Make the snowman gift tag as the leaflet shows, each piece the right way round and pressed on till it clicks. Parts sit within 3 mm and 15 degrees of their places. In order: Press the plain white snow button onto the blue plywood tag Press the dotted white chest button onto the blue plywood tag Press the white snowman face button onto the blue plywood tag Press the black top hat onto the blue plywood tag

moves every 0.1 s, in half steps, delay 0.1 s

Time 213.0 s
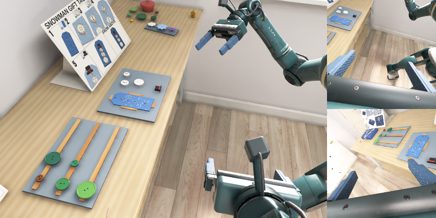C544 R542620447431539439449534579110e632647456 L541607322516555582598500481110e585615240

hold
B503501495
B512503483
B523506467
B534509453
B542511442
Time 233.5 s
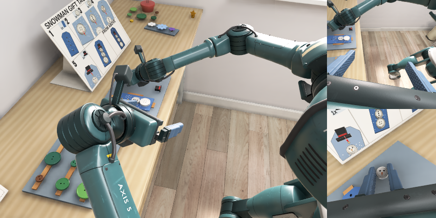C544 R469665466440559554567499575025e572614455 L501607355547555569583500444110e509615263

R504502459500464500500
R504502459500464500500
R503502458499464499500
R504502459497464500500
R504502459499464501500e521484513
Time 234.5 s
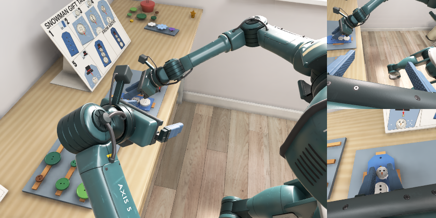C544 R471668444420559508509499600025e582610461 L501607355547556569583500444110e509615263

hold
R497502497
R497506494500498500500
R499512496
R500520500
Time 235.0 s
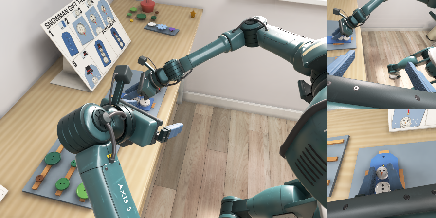C544 R470669443420560506507499600025e582610461 L501607355547556569583500444110e509615263

R500522500
R500518500
R500508500
R500498500
R500496500
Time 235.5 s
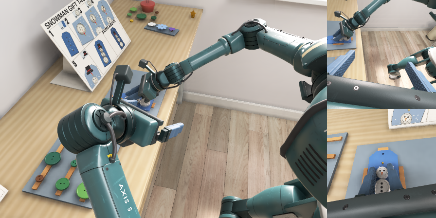C544 R471671444420559507508499600025e582612461 L501607355547556569583500444110e509615263

hold
hold
hold
R499502501
R499504501500500500515
R499504501500502500512
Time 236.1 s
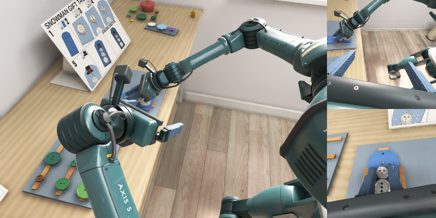C544 R471671444420560506507499600026e582612461 L501607355547556569583500444110e509615263

hold
hold
hold
hold
R499488499
R504474501
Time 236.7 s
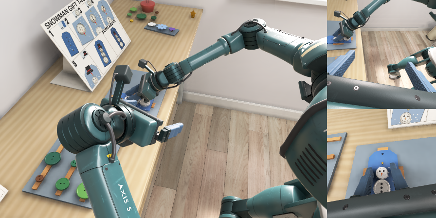C544 R470671444420560507508499600037e582612460 L501607355547556569583500444110e509615263

R525470517
R547474533499502499500e549474521
R566482547499506499500e562474523
R576492554499506499500
R576500554499506499500
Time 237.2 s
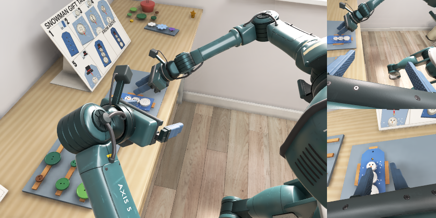C544 R484664453421560509512500599037e596606466 L501607355547555569583500444110e509616263

R571504548
R556508540500504500500
R542512531
R524510516
R508504506
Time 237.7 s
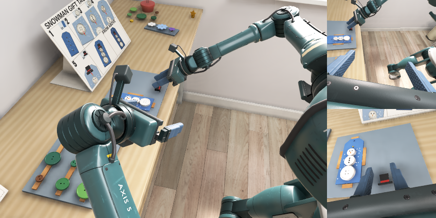C544 R498667463421560512515500599037e610604467 L501607355547555569583500444110e509616263

hold
hold
R500514497500502500500
R499526496500504500500
R499528496
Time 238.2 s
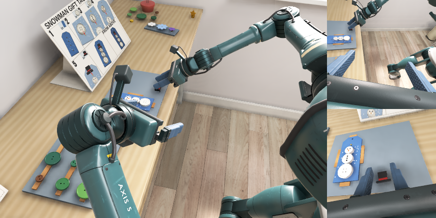C544 R498669462421561512515500599037e609604467 L501607355547556569583500444110e509615263

R499520499
R500510500
R500502500
hold
R500500500500500500473
hold
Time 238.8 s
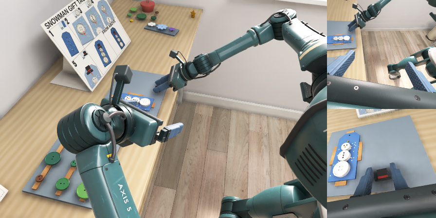C544 R498672462421560513516500599036e608606467 L501607355547556569583500444110e509616263

hold
hold
hold
hold
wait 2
R500488500
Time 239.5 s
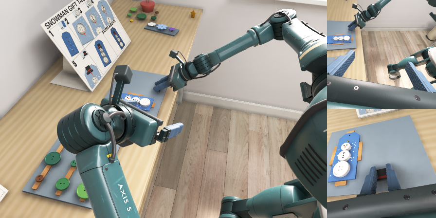C544 R498672462421560513516500599020e608606467 L501607355547556569583500444110e509616263

R496478499
R477472489500502500500
R456474479
R436480470500504500500e441502494
R427488466500506500500
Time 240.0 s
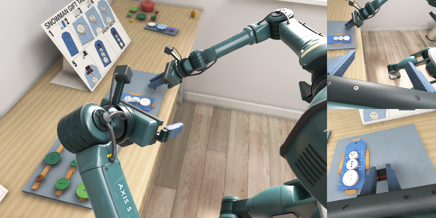C544 R489666458422561514518501598020e601606466 L501607355547556569583500444110e509616263

R419494462500506500500
R418500460500506500500
R425502464
R436506470500504500500
R449510474500504500500
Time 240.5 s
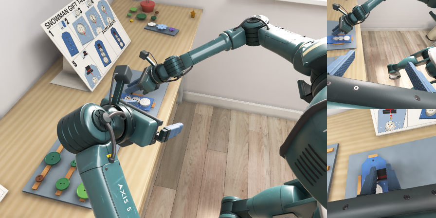C544 R470666449422561517522500598020e583609461 L501607355547556569583500444110e509615263

R460512480e458508477
R479508490e476502487
R494502497e494498497
hold
hold
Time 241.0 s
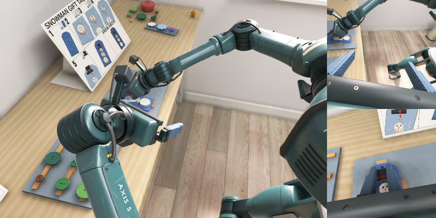C544 R463668446423561518524501597020e574611457 L501607355547556569583500444110e509615263

R500504500
R500506500500502500500
R500512500
R500516500
R500518500
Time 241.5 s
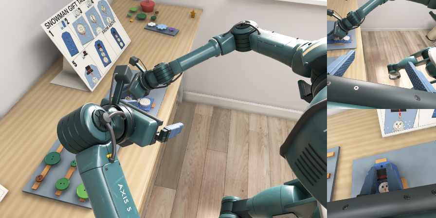C544 R463670446423561519524501597020e573613456 L501607355547556569583500444110e509615263

R501516499
R500508500
R500496500
R500494500
hold
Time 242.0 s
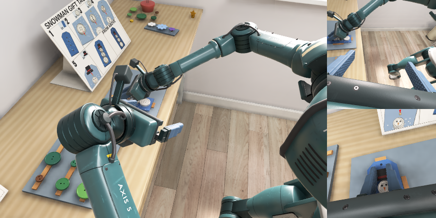C544 R463671446423561519524501597020e574613456 L501607355547556569583500444110e509616263

hold
hold
R500502500
R500504500500500500515
R499504501500500500514
hold
